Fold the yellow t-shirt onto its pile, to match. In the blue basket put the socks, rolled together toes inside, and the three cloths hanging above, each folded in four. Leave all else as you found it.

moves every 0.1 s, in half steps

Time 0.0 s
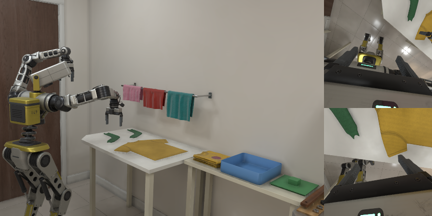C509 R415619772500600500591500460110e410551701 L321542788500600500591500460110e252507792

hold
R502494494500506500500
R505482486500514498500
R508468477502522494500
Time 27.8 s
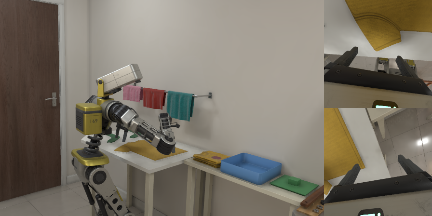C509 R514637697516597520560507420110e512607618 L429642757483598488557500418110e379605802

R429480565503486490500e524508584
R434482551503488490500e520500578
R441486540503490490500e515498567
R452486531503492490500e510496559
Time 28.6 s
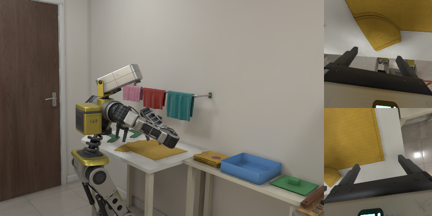C509 R493631713527593526570500429110e518607644 L429643757483598488557500418110e379606802

R496500502
R498500500
hold
hold
R500520500502500500488e503496488 L498512498500500500488e498494502
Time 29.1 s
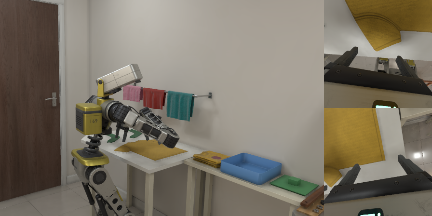C509 R492631713527593526570500429110e518607645 L429642757483598488557500418110e379605802

R500542502502500498466e503494480 L496526496502500500466e494492506
R500564504502500498500e496508478 L492538493e490498499
R500578504502500498478 L491546491502500498478
R500586504504500498500 L491552489
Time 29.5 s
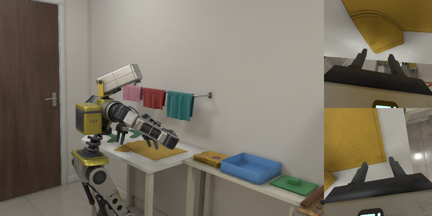C509 R492644713528592527570500429054e517609640 L428650756483598489557501418054e377605801

R500582504504500496490 L491550491502500498490
R500566502 L492540493
R498546502502500498500 L496528496500500498500
R500524502 L498514498
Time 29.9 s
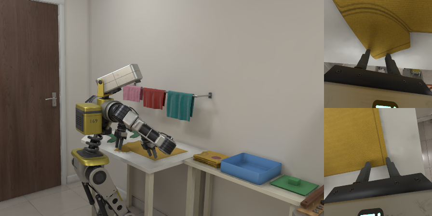C509 R492658714530591529570500429044e513614637 L426659754485598490557501418044e375608800

hold
L500500500
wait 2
R500500500 L500502500
R500502500
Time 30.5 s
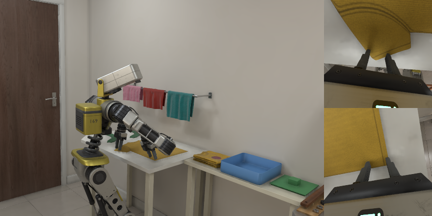C509 R492659714530591530570500429044e513615636 L426659754485598490557500418044e374608800

R500504502 L498504498
hold
R500502500 L500504500
R502502500
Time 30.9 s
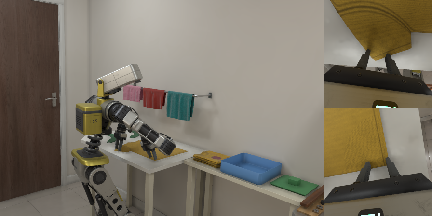C509 R492659714530591530570500429044e513615636 L426660754485598490557500418044e374608799

R502504500 L500502500
R502504502
L500502500
hold
hold
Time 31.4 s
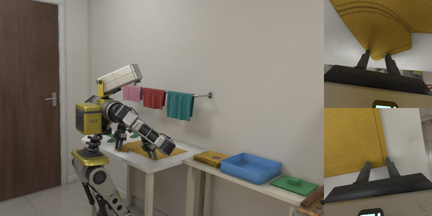C509 R493660715530591530570500429044e513615636 L426660754485598490557500418044e374608799

hold
R502504500 L500502500
hold
L498504500
hold
R502506500
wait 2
R500506500500500500493 L500502500500500500493
R500506502
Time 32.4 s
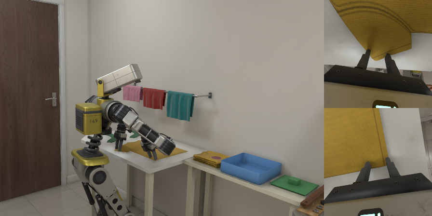C509 R493660715530591530570500429037e513615636 L426660754485598490557500418037e374608799

R498506502500500502495 L500504500500500500495
R498504502
R498506502500500500494 L498504500500500502494
R498506504
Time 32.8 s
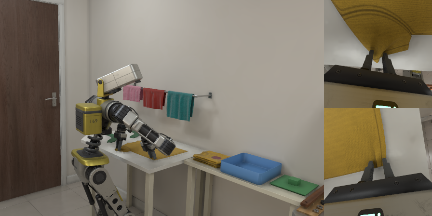C509 R493660715530590530570500429026e512615637 L426661754486598490557500418026e374608799

R498506502500500502494 L500502500500500500495
R496506502
R498506502500500502495 L500504500500500500494
R496506504
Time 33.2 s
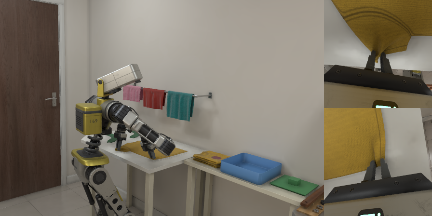C509 R492660716530591530570500429016e512616637 L426661754486598490557500418015e374608799

R498506502500500500494 L498504500500500502494
R498508502
R498508502500500500497 L500504502500500502497
R498506502
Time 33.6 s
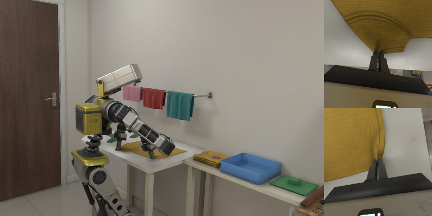C509 R492660716531590530570500429006e512616638 L426661753485598490557500418004e374608799

R496506502498500502500
R496508502498500502495
R496508502
hold
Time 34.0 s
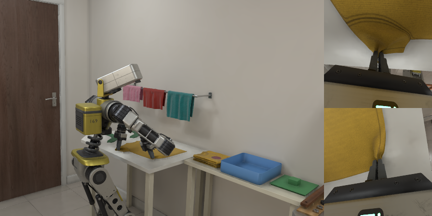C509 R491660716531590530570500429003e512616639 L426661753485598490557500418004e374608799

R498506502
hold
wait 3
R500500500496500506500 L500486502500498502500
R502492500491500511500 L502468504498498504500
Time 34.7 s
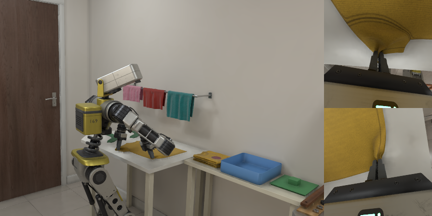C509 R491660717529591529570500429003e512616639 L426659754485598489557500418004e374608799

R504486502487500513500 L507458509498498504500
R504482504487500513500 L511456511498498504500
R506484506487498511500 L513458513498498506500
R508484507489500511500 L517460517496498506500e521480512
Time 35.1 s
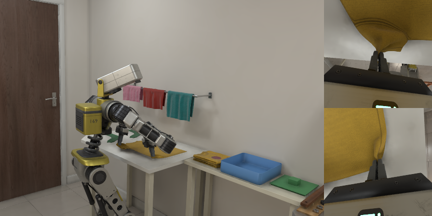C509 R492656717520596520570500429003e514614643 L428650756482597487558500419004e378606801

R507484509489500511500 L520462522496498506500e523470516
R509484509489500511500 L524464526e523466516
R511486511487500513500 L526466526498500504500e525466514
R513488511487500513500 L528468528496500506500e523466514
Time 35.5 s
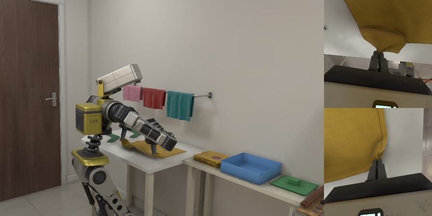C509 R494653719512599512570500429003e515612647 L433642761479597485559500419004e382599804

R513488513489500511500 L532472532496498506500e523468512
R513488513489500511500 L534474535496498504500e525470508
R515490513489500511500 L536478535498498504500e525470508
R515492515489500511500 L537482537498498504500e528470506
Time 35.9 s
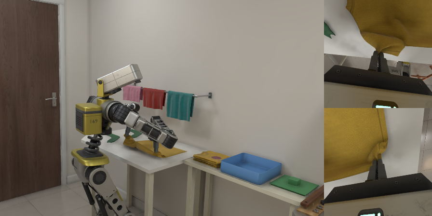C509 R496651722504600504570500429003e516609653 L439637767476595482560500420004e388592807

R515494515489500511500e504482526 L537486539498498504500e530472506
R515494515487500513500e508478527 L537490539496498506500e528474502
R515494515487500513500e506476527 L537494539e532478502
R515496515489500511500e504478526 L539496539498498504500e532484498
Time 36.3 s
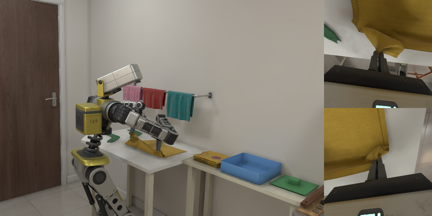C509 R500649725493600494570500429003e517605659 L448634776472594478561500421004e394587807

R515498513489498511500e502480526 L537502539498498504500e534486499
R515500513489498511500e502482528 L537506537498500504500e533486494
R515502513489500511500e500482530 L535510537498500504500e534492495
R513504515489500511500e498482532 L534512535498498504500e535500493
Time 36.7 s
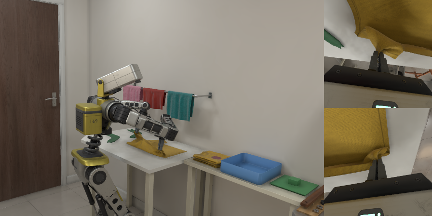C509 R503649728485598486571500429003e517601665 L456635784469592476561500421004e401584807

R513506513489500511500e496484532 L532518534498498504500e535504491
R513506511489500511500e494486532 L530522532498498504500
R511508511487500513500e492486533 L528526528498498504500
R509510509487500511500e489490535 L524528526498498504500
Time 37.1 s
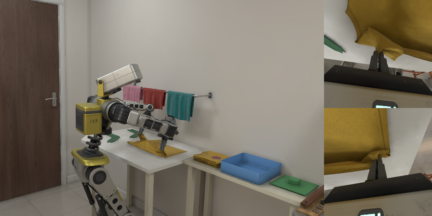C509 R506651731476594477570501429003e516598672 L462640791467590473563500422004e409586805

R509512509489500511500e488494533 L520530524498498504500
R508512507489500511500 L519534519498498504500
R506514506489500511500 L517536515498500504500
R506514504489500511500 L513538513498500504500
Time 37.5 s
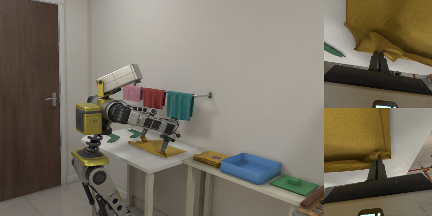C509 R507653733468590469570501429003e512597679 L467647795464589471563500423004e415589801

R504516502489498511500 L507540509498498506500
R502516502489498511500 L504538506498498506500
R500510500 L502524504
R500504498498500502500
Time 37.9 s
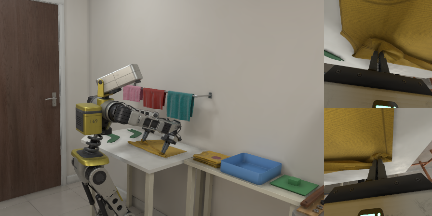C509 R508656733462585463571501429003e508598686 L468654797461587468564501423004e420592799

hold
hold
hold
R500496500 L494484494502500498500
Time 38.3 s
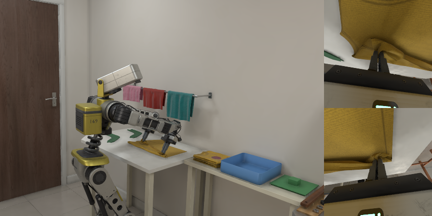C509 R508656733462585463571501429003e508598686 L468654797462587469564501423004e420592799

R498492498 L489470487504500494500
R494486496500500498500 L481456481505500492500
R492484493e513490487 L476450476505500492500
R492484493498500498500e511488489 L472448472507500490500
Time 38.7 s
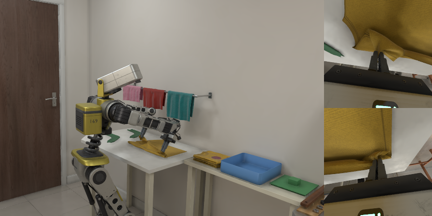C509 R507653732463585463571500429003e509597684 L463644792467590472564500423004e411589803

R493486491e513486489 L470450470507500490500
R489488491e513488487 L468458466505500492500
R489490491e511490487 L467462463504500494500
R489490491e511490487 L463466461
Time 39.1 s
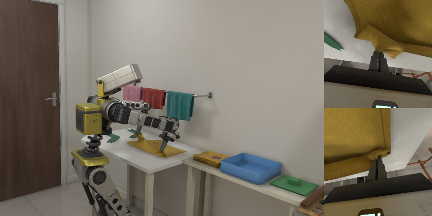C509 R504651730463585462571499429003e512594681 L456635785472593477564500423004e401585807

R489492491e511490487 L459468459e467484508
R489492489e511490485 L455474457e467486508
R487492489e509492485 L455478457
R489494491e509488491 L465484463
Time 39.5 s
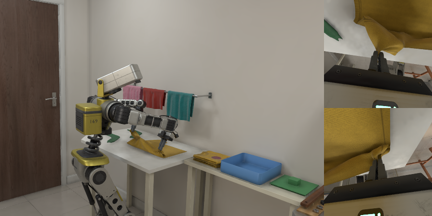C509 R502649728463585462571499429003e514592678 L447630776472593477564500423004e394583808

R492498493e506488494 L476490474
R496500498 L487496487
L494498496
hold
R500500500
hold
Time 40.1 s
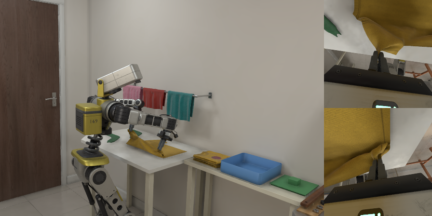C509 R501649728463585462571499429003e515591677 L445629773472593476564500423004e392582808

hold
R500500500500502500500
L502502502
R504502502 L506508506498500504500
R508506503 L511516513495500508500
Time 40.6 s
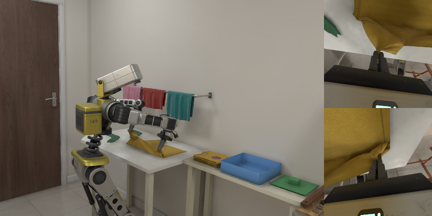C509 R501649728463585463570499428003e515591677 L445630774471592476564500423004e393583808

R510508505 L517526517493500510500
R510508507 L520532522491500509500
R509510509502500502500 L520534522491500509500
R509512509 L520534522493500510500
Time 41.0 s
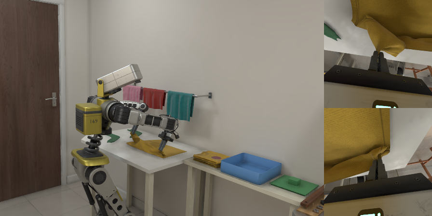C509 R503650729462585463570499429003e514592679 L449635777465589471564500423004e398586807

R510512507 L519536519495500508500
R510510507 L519538519
R510512507 L519540519
R508512507 L517538515
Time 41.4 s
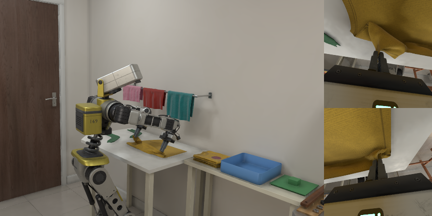C509 R505653731462585463570501428003e512593682 L453644782461586468564500423004e403589805

R504510504 L511532511
R504506502 L507520509
L504510504
hold
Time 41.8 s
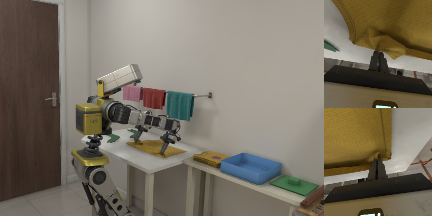C509 R506655731462585463570501428003e511593683 L455649784461586468564500423004e405591804

L500500500
R500500500
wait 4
R502504502 L504510504
R504506502 L506518506
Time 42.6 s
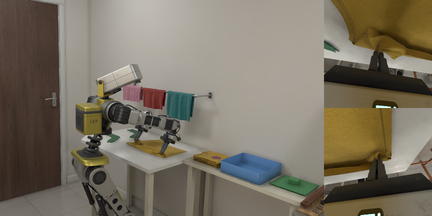C509 R506655732462585463570501428003e511593683 L455650784461587468564500423004e406592804

R504508502 L506522506
R504506502500498498500 L508522507
R504506502 L508522507
R504506502 L506522506
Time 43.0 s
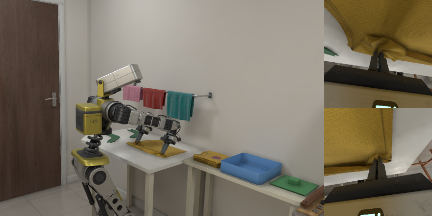C509 R507656732463585463570500429003e510594684 L457654786461586468564500423004e407593803

L504514504
R502502500
hold
hold
hold
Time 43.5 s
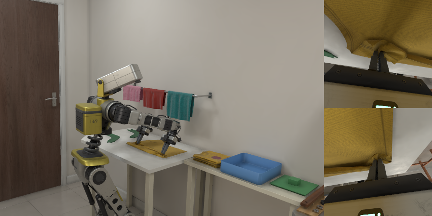C509 R508657732463585463570500429003e510594685 L457656786461586468564500423004e408594803

R500500500498500500530 L500500500500500500529
hold
R500500500500500500500
hold
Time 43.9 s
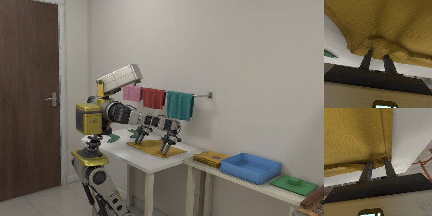C509 R508657732463585462570499429033e509594685 L457656786461587468564500423033e408594803

hold
hold
hold
R504484504 L504484502
R507468509502500500504 L508470505500500498504
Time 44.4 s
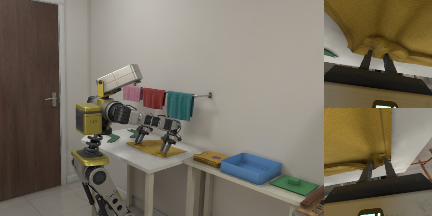C509 R508655733463585463570500429033e510593685 L458654787461587468564500423033e408594803

R511458513504500496500 L511460509502500494500
R515458513509500493500 L515458515507500490500
R519460517515500485500 L521460520513500485500e491470509
R519466517520500479504 L520466522517500481504
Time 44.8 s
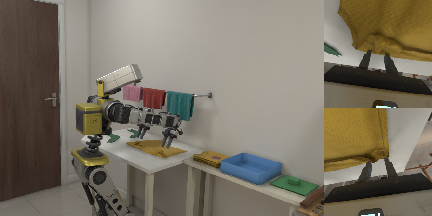C509 R511646736470590470570500429041e512588683 L461646790469592474564500423041e407589804

R519470519522500478500 L522472522520500477500
R521474520524500478500e522472468 L524476524520500475500
R521478520524500476500 L526480526518500475500
R519484517522500478503 L526484526518500477500
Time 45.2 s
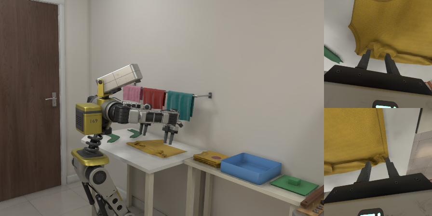C509 R516641740486598486570500429044e517582677 L467641795486598488564500423041e403585806

R515492515517500483500 L522492522515500483500
R511496511513500489500 L517496515511500487503
R506498506507500492500 L509498509
hold
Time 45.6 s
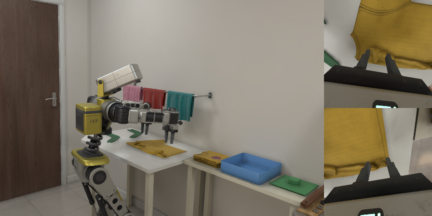C509 R517640742494600494570500429044e519581674 L470640798493600494564500423044e401584807

R500502500500500500500
R500502500
hold
hold
R496504496500492500500
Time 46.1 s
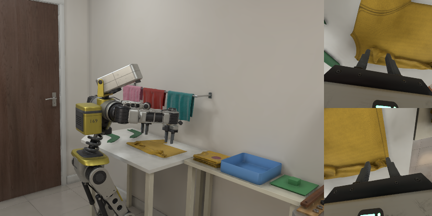C509 R517640742494600494570500429044e519581674 L470640798493600494564500423044e401584807

R495506492502482500497
R491510485504472498500
R489512483504466498500
R487514483502462498500
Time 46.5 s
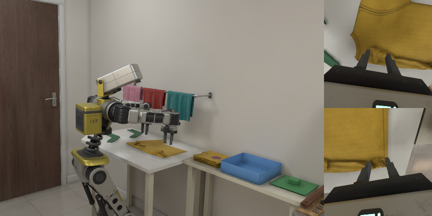C509 R516641740495600495580501441041e520582670 L470640798493600494564500423044e401584807

R487514483502462498497
R487516481502462500500e508498479
R487516481504462500500
R487512483504464498500
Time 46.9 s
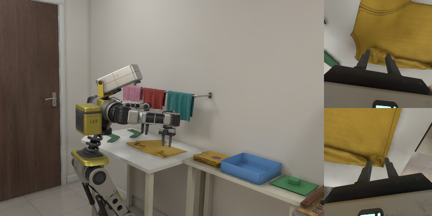C509 R513645736498600496595501469038e521583666 L470640798493600494564500423044e401585807

R487512483504464498497
R487514483502462500500
R487514483502462500500
R487512485504466498500
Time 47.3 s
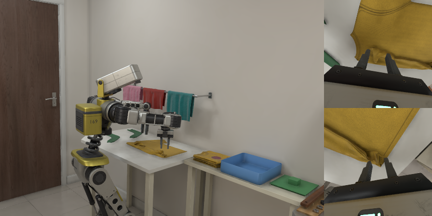C509 R510648732499600498600501496035e522584662 L470640798493600494564500423044e401585807

R489512485504470498500
R493510487502476500500
R495506492500482500497
R496502496500490500500
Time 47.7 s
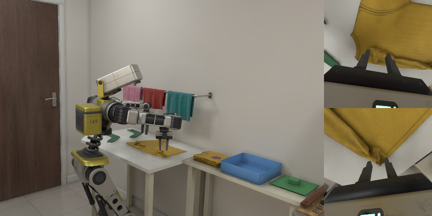C509 R509650730500600500599500515033e523585659 L470640798493600494564500423044e401585807

hold
hold
hold
hold
R500512500
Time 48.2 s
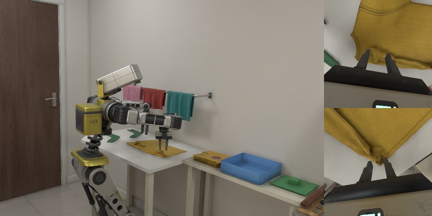C509 R508650729500600500599500516032e523585659 L470640798493600494564500423044e401585807

R502522500
R500526500
R500524500500500500497
R502526500
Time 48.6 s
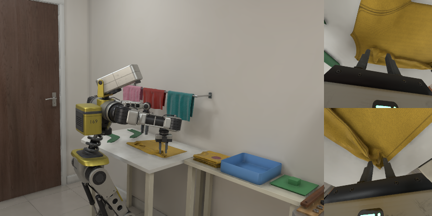C509 R508655729500600500599500516030e522588660 L470640798493600494564500423044e401585807

R502524500
R500514498
hold
R500500500
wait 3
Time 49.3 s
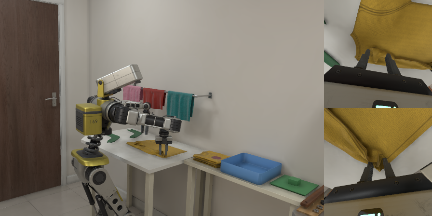C509 R509658729500600500599500516029e522589660 L470640798493600494564500423044e401585807

R500500500500500498490
R500500500500500498490
R500500500500500500490
R500500500500500500490
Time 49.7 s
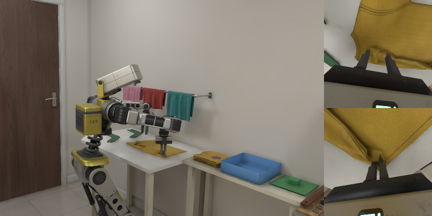C509 R509658729500600500599500516008e522589660 L470640798493600494564500423044e401585807

R500500500500500500495
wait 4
R500500500500500500490
hold
hold
R506496500498492504500
